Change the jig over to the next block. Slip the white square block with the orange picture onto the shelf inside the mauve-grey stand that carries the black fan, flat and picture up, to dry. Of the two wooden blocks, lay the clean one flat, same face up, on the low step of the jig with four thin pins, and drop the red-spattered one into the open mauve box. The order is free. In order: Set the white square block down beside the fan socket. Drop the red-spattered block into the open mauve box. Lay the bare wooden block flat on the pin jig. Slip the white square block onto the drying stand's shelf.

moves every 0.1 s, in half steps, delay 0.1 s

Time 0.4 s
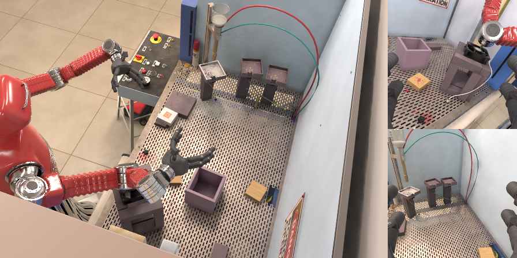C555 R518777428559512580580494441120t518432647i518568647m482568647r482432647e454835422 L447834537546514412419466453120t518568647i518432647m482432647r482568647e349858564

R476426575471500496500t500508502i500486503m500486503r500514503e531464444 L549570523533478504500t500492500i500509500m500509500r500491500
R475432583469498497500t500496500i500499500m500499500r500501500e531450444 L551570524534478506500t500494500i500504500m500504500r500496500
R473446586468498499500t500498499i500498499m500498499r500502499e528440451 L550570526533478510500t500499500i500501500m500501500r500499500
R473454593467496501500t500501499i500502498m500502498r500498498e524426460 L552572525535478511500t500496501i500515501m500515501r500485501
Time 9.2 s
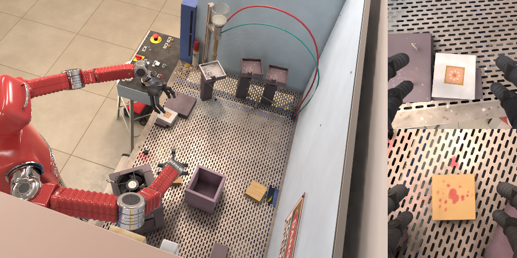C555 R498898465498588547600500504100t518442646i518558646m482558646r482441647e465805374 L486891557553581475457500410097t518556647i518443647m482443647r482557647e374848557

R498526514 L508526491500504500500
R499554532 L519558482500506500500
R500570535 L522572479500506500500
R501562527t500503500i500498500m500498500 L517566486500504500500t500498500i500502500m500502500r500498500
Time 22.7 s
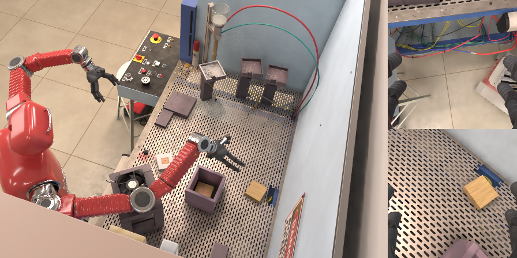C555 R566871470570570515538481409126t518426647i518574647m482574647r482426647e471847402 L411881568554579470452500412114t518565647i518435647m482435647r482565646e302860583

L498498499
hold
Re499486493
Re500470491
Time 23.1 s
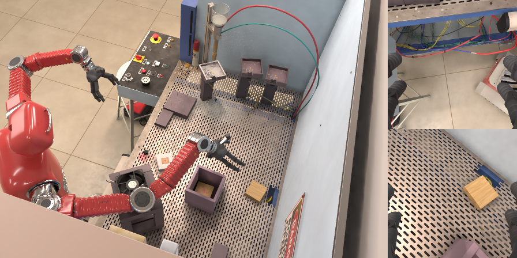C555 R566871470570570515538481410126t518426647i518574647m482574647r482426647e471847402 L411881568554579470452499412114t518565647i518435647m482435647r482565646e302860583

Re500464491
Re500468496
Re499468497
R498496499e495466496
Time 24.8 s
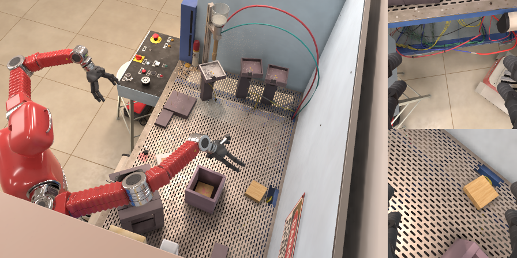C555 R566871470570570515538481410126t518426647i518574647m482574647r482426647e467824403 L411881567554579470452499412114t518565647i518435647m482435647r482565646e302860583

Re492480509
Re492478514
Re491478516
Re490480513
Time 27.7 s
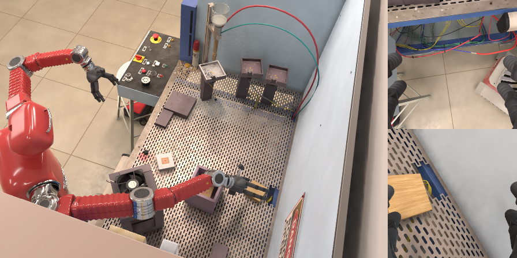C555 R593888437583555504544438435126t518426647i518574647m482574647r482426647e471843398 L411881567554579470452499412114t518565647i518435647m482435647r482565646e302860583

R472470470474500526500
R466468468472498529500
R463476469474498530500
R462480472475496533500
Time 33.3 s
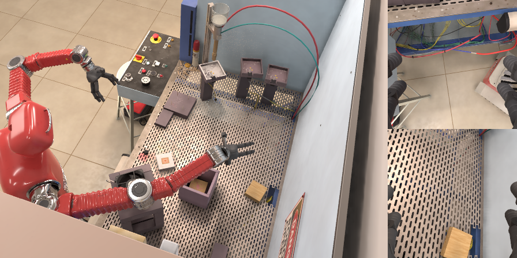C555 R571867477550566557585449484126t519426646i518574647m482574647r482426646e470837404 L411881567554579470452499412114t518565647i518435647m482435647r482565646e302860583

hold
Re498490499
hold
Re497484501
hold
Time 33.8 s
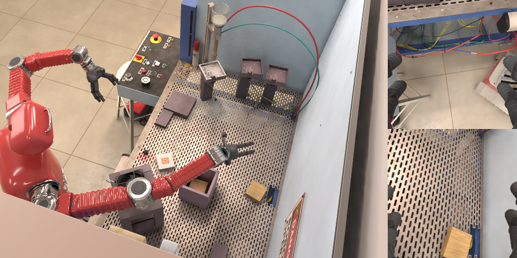C555 R571867477550566557585450484126t519426646i518574647m482574647r482426646e469835404 L411881567554579470452499412114t518565647i518435647m482435647r482565646e302860583

Re497480503
hold
Re495482502
hold
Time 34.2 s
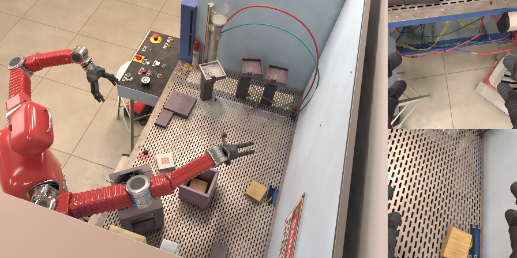C555 R571867477550566557585449484126t519426646i518574647m482574647r482426646e469833405 L411881567554579470452499412114t518565647i518435647m482435647r482565646e302860583

Re498486505
hold
hold
hold
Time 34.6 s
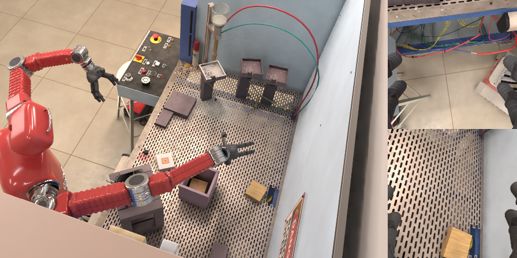C555 R571867477550566557585449484126t519426646i518574647m482574647r482426646e468830406 L411881568554579470452499412114t518565647i518435647m482435647r482565646e302860583

R507484503509502495500
R518472510516506489500
R527462512521508483500
R535456511523510477500
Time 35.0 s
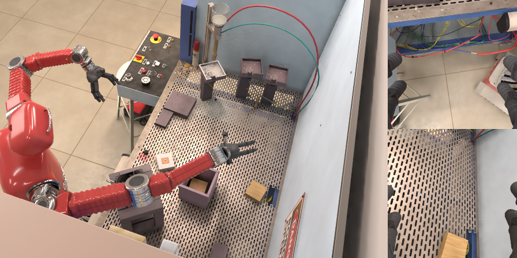C555 R574862478556557561581446477126t519426646i518574647m482574647r482426646e469831405 L411881567554579470452499412114t518565647i518435647m482435647r482565646e302860583

R538456503523512473500
R541460496523514473500
R538466488521514472500
R539472480517516470500
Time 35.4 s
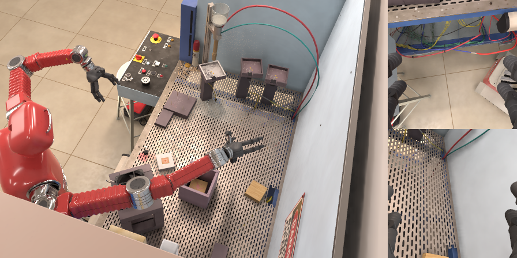C555 R582855479569538562569438462126t519426646i518574647m482574647r482426646e469833404 L411881567554579470452500412114t518565647i518435647m482435647r482565646e302860583

R536480472515516470500
R533490464514518469500
R531508455509520469500
R530518447507520470500
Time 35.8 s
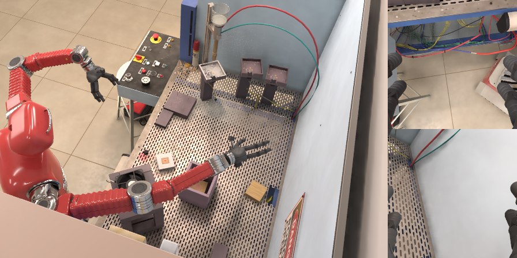C555 R591852471583513554546429447126t519426646i518574647m482574647r482426646e470837400 L411881567554579470452499412114t518565647i518435647m482435647r482565646e302860583

R523522451504518476500
R514518463501514483500
R506508481500508491500
hold
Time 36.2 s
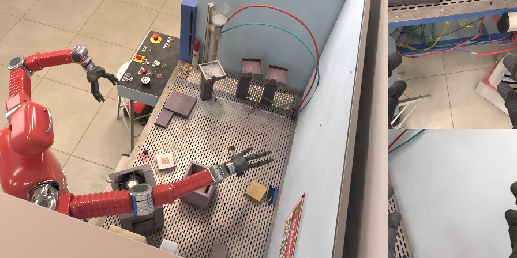C555 R595856463589501546531425442126t519426646i518574647m482574647r482426646e470839400 L411881567554579470452499412114t518565647i518435647m482435647r482565646e302860583

hold
hold
R497514488497502501500e502508486
R497534477496502505500e502514475
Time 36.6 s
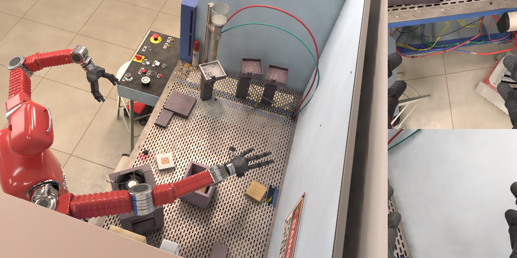C555 R595856463589501546531424442126t519426646i518574647m482574647r482426646e470840400 L411881567554579470452499412114t518565647i518435647m482435647r482565646e302860583

R497554466492504508500e503514473
R494564463489504510500e503508473
R493568460489504510500e501506477
R495570456489504510500e501508483
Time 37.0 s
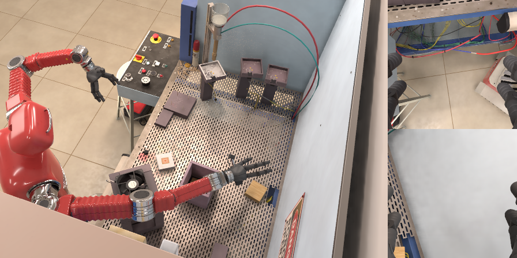C555 R595869456590509543534423446126t519426646i518574647m482574647r482426646e471842395 L411881568554579470452499412114t518565647i518435647m482435647r482565646e302860583

R498572455489504510500
R496572459489504510500
R496570459489504510500
R496566459491504511500
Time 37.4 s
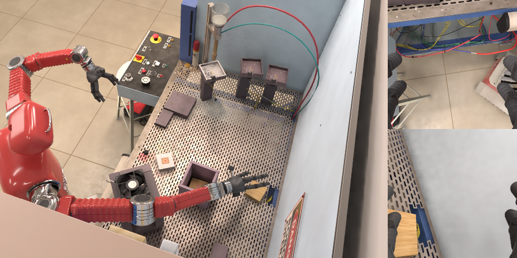C555 R594887446590520539538421452126t519426646i518574647m482574647r482426646e471846391 L411881567554579470452499412114t518565647i518435647m482435647r482565646e302860583

R497550468492504508500
R498530480494502504500
R497514492497500503500
hold
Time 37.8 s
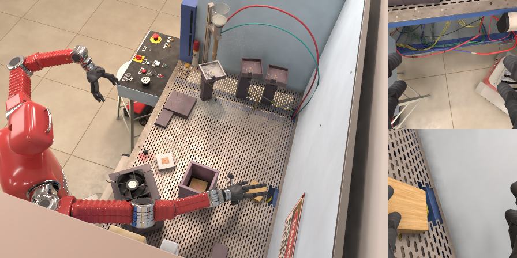C555 R594895441590525536541421455126t519426646i518574647m482574647r482426646e471848390 L411881567554579470452499412114t518565647i518435647m482435647r482565646e302860583

hold
hold
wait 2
R504502502496500500500
R507510505493500501500
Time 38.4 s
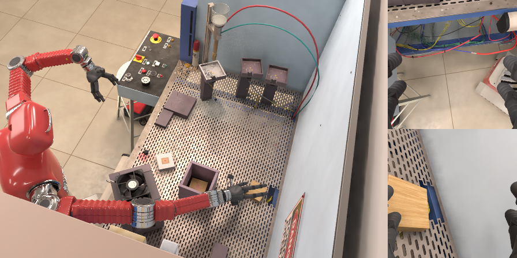C555 R594895441589526536541421455126t519426646i518574647m482574647r482426646e471848390 L411881567554579470452499412114t518565647i518435647m482435647r482565646e302860583

R503512508491500500500
R500508504
R499502502
R499504497499500502500
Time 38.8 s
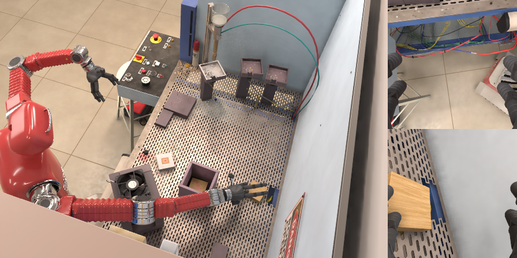C555 R595898443589528535541419459126t519426646i518574647m482574647r482427647e471850394 L411881567554579470452499412114t518565647i518435647m482435647r482565646e302860583

R498502499r500499500
R498500499497498503500
R496500498498498505500r500496499
R495500496499500506500
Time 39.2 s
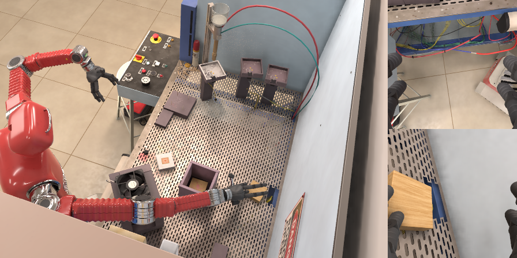C555 R595898443589530536543419460126t519426646i518574647m482574647r482429648e471851394 L411881567554579470452499412114t518565647i518435647m482435647r482565646e302860583

Rr500494498
R496498498499500502500
Rr500492497
hold
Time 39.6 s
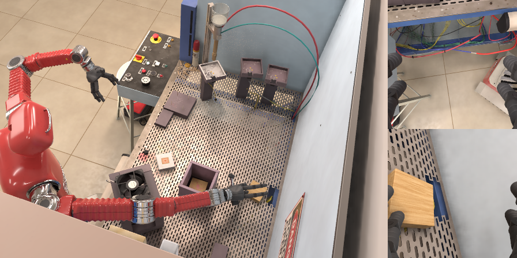C555 R594898442588532535545420460126t519426646i518574647m482574647r482430648e471849394 L411881567554579470452499412114t518565647i518435647m482435647r482565646e302860583

R497500501499498502500r500491496
R495500502496496505500
R492500503494492508500r500490496
R490500502493490510500
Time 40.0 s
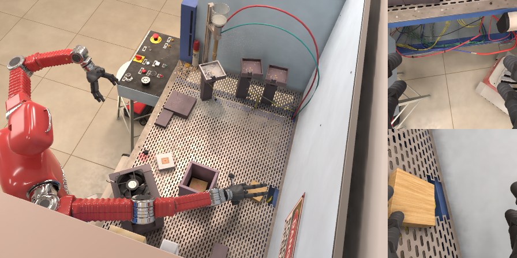C555 R594898443586535537549421463126t519426646i518574647m482574647r482429648e471848393 L411881567554579470452499412114t518565647i518435647m482435647r482565646e302860583

R489502500495492511500r500490495
R487502501494492513500r500490495
R488500501493492512500r500495497
R488494501493492510500r500503502
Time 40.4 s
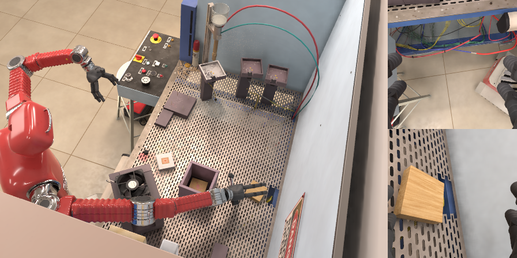C555 R592900443581543540556424468126t519426646i518574647m482574647r482420644e471847392 L411881567554579470452499412114t518565647i518435647m482435647r482565646e302860583

R488494501496492509500r500506503e500502489
R493494501498496505500e500504489
Re500504496
hold
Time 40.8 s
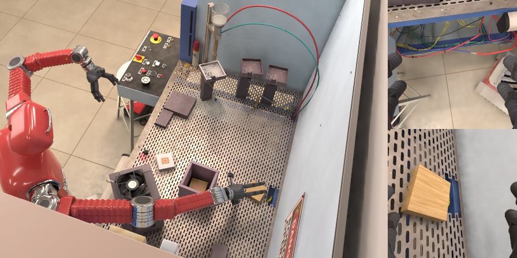C555 R590900443577548542561426473126t519426646i518574647m482574647r482425646e471847390 L411881567554579470452499412114t518565647i518435647m482435647r482565646e302860583

R498496499
R498498499499500502500
R499496497492502503500
R497492497483504504500
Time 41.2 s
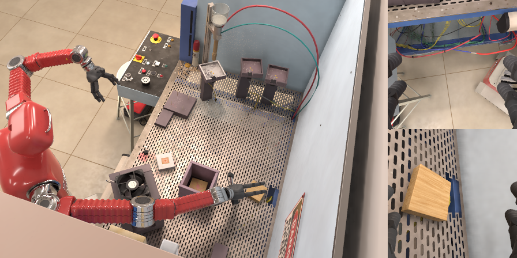C555 R590900443577550540562426474126t519426646i518574647m482574647r482425646e471846392 L411881567554579470452499412114t518565647i518435647m482435647r482565646e302860583

R497486492477504503500
R500484489473506501500
R506482485472508494500
R508482486474508489500
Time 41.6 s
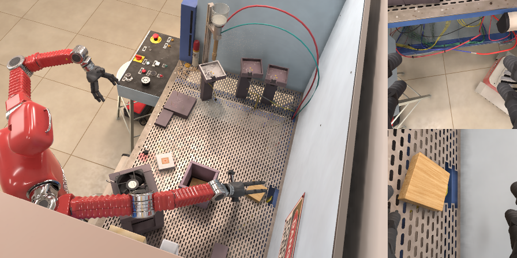C555 R591898441578556528561422485126t519426646i518574647m482574647r482425646e471840397 L411881567554579470452500412114t518565647i518435647m482435647r482565646e302860583

R510480487476506485500
R514474489480506480500
R517468492482504477500
R517462496485504474500
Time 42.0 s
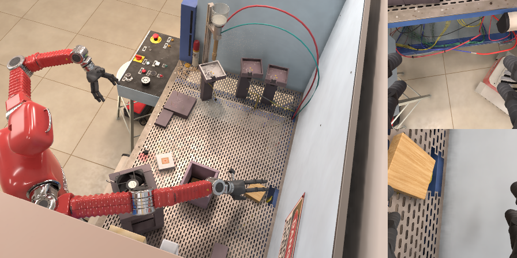C555 R594893439586549517550413496126t519426646i518574647m482574647r482425646e471839399 L411881567554579470452499412114t518565647i518435647m482435647r482565646e302860583

R517458496488502473500
R513464499475492476500e501508494
R506478501447480481500e501514487
R501492498421470485500e502512490
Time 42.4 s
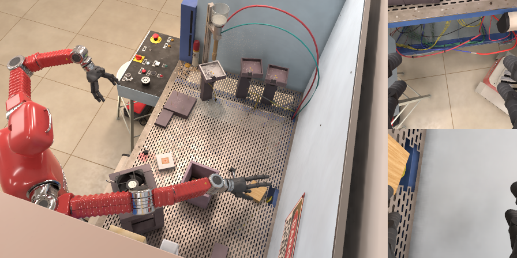C555 R597887438592537513536407511126t519426646i518574647m482574647r482425646e471840399 L411881567554579470452499412114t518565647i518435647m482435647r482565646e302860583

R499496497410466487500e501504498
R498496499405462487500e499502497
R499496502405462487500e502504501
R498496499405464487500e502502501
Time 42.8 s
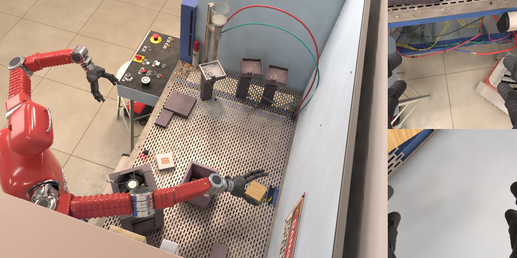C555 R597886438592536513517432571126t519426646i518574647m482574647r482425646e471841398 L411881568554579470452499412114t518565647i518435647m482435647r482565646e302860583

R498498499403462488500e497500501
R498496499406462490500e500500500
R498496499405462487500
R498496499403462486500e500500500
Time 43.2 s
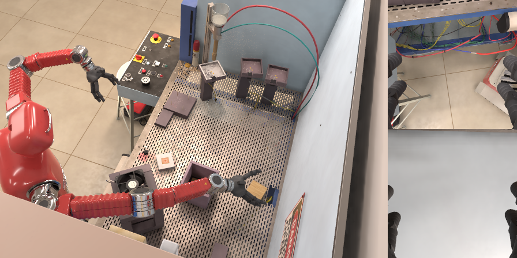C555 R597887438592537513488494599126t519426646i518574647m482574647r482425646e471841398 L411881567554579470452499412114t518565647i518435647m482435647r482565646e302860583

R497496501405464487500e501504498
R499498497405464487500e502506496
R500496500403462486500
R498496499405462487500e503500503
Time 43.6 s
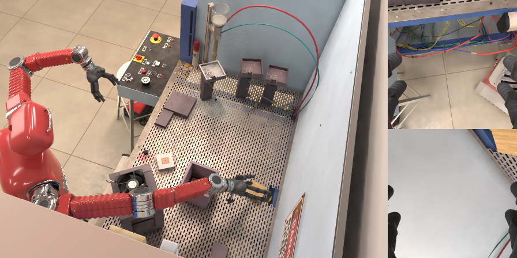C555 R597887438592536513465565567126t519426646i518574647m482574647r482425646e471841398 L411881567554579470452499412114t518565647i518435647m482435647r482565646e302860583

R497494501405464487500e500500500
R498498495404464489500e502504496
R500498500405462487500
R500496500403462486500e499502502
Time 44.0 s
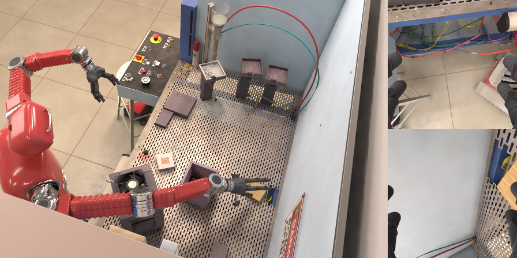C555 R597887438592536513462592510126t519426646i518574647m482574647r482425646e471841398 L411881567554579470452499412114t518565647i518435647m482435647r482565646e302860583

R497496501403462486500e500500500
R497496497405464487500e502500496
R499494497405462487500e500498500
R498496499409464489500e503504499
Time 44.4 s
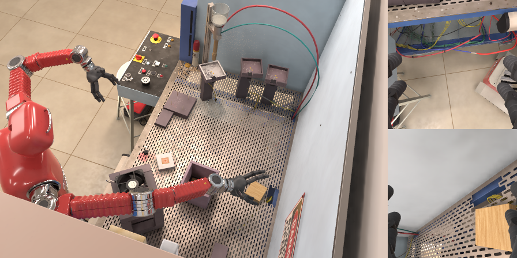C555 R597886438592536513482572433126t519426646i518574647m482574647r482425646e471840398 L411881567554579470452499412114t518565647i518435647m482435647r482565646e302860583

R498498499420470489500e504510495
R498500499444480493500
R500496500476490496500
hold
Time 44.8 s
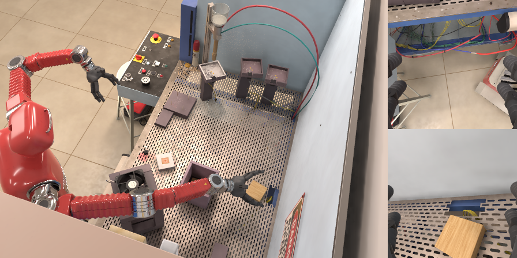C555 R597887438592536513497540408126t519426646i518574647m482574647r482425646e471841397 L411881567554579470452499412114t518565647i518435647m482435647r482565646e302860583

hold
R494518489493496501500e502512481
R490540478486490503500e505522469
R488560468481486505500e503524469
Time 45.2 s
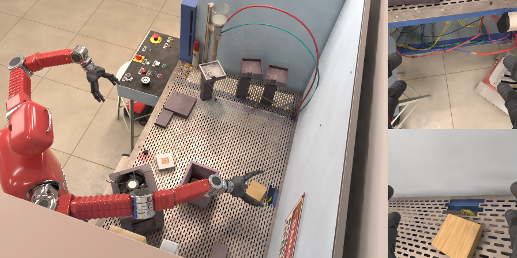C555 R596891436592538514500535406126t519426646i518574647m482574647r482425646e471843394 L411881568554579470452499412114t518565647i518435647m482435647r482565646e302860583

R488566468476484505500e501524477
R484572467474482504500e503524479
R484570467476484505500e500524480
R488548473481488503500e499518487
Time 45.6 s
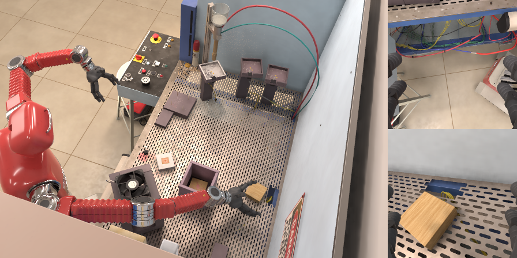C555 R594904431589542518510520403126t519426646i518574647m482574647r482425646e471847391 L411881568554579470452499412114t518565647i518435647m482435647r482565646e302860583

R492530483488492501500
R496512494
hold
hold
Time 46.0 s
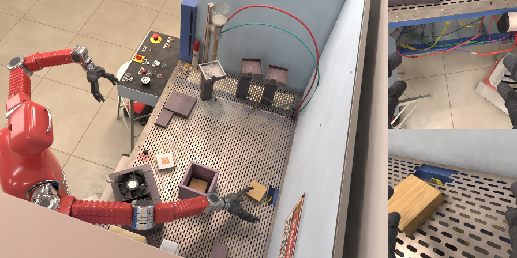C555 R592911428588545519514513402126t519426646i518574647m482574647r482425646e471850389 L411881567554579470452499412114t518565647i518435647m482435647r482565646e302860583

R498496499
R498498499
R500506500498500499500
R501512503
R498512504
R499508502
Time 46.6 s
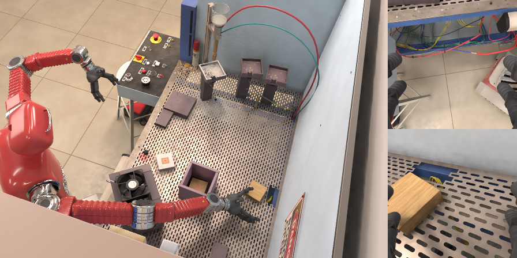C555 R593913428588544518514512402126t519426646i518574647m482574647r482425646e471852390 L411881567554579470452499412114t518565647i518435647m482435647r482565646e302860583

R498506499
R499502502499498502500
hold
hold
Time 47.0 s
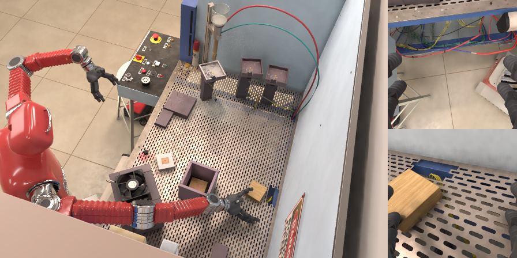C555 R593914428587545519514513402126t519426646i518574647m482574647r482426646e471853391 L411881567554579470452499412114t518565647i518435647m482435647r482565646e302860583

hold
R499500497r500501500
R499500497500498500500
R499500497500496500500
R499500497499494502500r500501501
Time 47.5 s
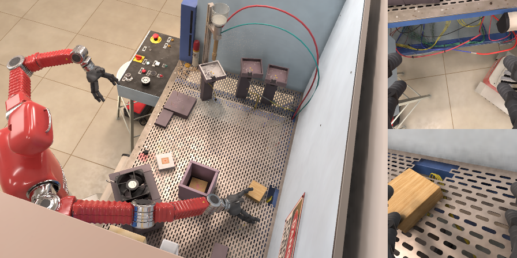C555 R593914428587545520515513402126t519426646i518574647m482574647r482426646e471853391 L411881567554579470452499412114t518565647i518435647m482435647r482565646e302860583

R496498498497492501500
R496498500497492501500
hold
hold
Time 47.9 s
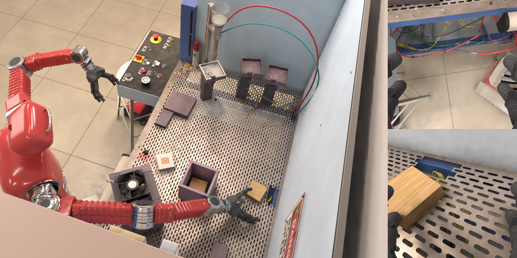C555 R592914428586546524520513403126t519426646i518574647m482574647r482425646e471853390 L411881567554579470452500412114t518565647i518435647m482435647r482565646e302860583

Rr500502501
hold
R499498497
R499492497496500498500r500502500
R500486500495500496500
R502486501494504493500
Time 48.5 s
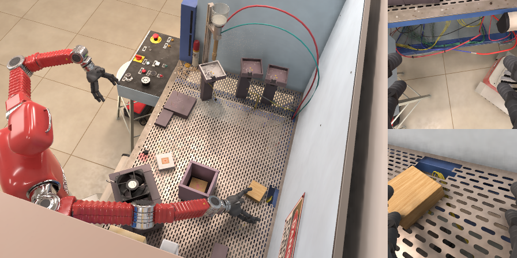C555 R592914428586546523520512403126t519426646i518574647m482574647r482426647e471852390 L411881567554579470452499412114t518565647i518435647m482435647r482565646e302860583

R504490500494506493500
R504500502r500499500
R501504503
R498506499r500499500
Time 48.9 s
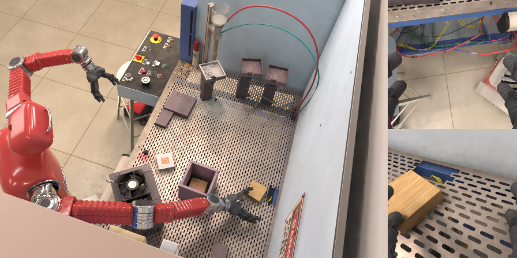C555 R593913428588544520518508402126t519426646i518574647m482574647r482426647e471854391 L411881567554579470452499412114t518565647i518435647m482435647r482565646e302860583

R498506499499500502500
R498506499499498502500
R496504500497494501500
R495504498497492501500
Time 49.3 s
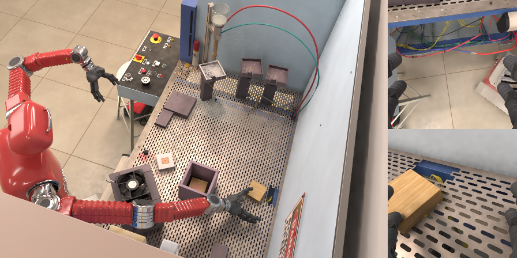C555 R593913428587544521518510402126t519426646i518574647m482574647r482426647e471854391 L411881567554579470452500412114t518565647i518435647m482435647r482565646e302860583

R493504497497492503500
hold
R496504500497496501500
hold
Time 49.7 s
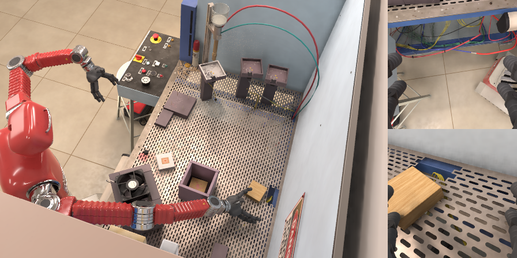C555 R593913428586545524522510403126t519426646i518574647m482574647r482425646e471853389 L411881567554579470452499412114t518565647i518435647m482435647r482565646e302860583

hold
R497494501496496500500
R498484504497494501500
R500464526505488498500r500502500
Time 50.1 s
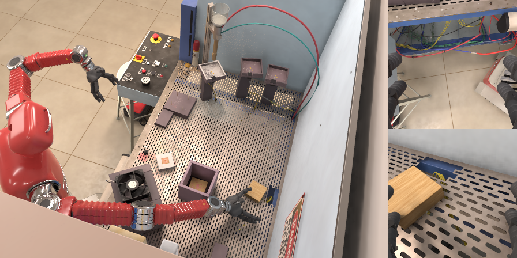C555 R593913428585545525524509403126t519426646i518574647m482574647r482426647e471852389 L411881567554579470452499412114t518565647i518435647m482435647r482565646e302860583

R497446551514482497500r500501500
R495432567518478499500
R489426574518474499500r500499500e501482503
R484422576512472499500e500480500
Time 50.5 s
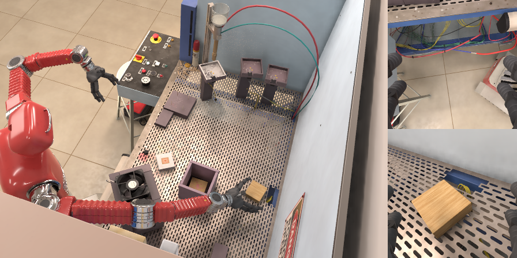C555 R592902440582542540536518408126t519426646i518574647m482574647r482427647e471849390 L411881567554579470452500412114t518565647i518435647m482435647r482565646e302860583

R478422569505470498500
R475424568495470498500
R471440562484470497500
R472450555476470496500e495468522
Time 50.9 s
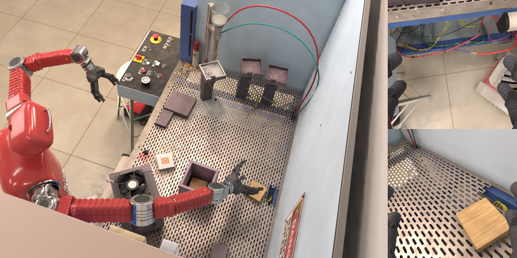C555 R587888455572541556554518418126t519426646i518574647m482574647r482426647e471843391 L411881567554579470452500412114t518565647i518435647m482435647r482565646e302860583

R473460543472474494500e497474516
R473464532470476493500
R474462530470478493500
R475456528468480493500
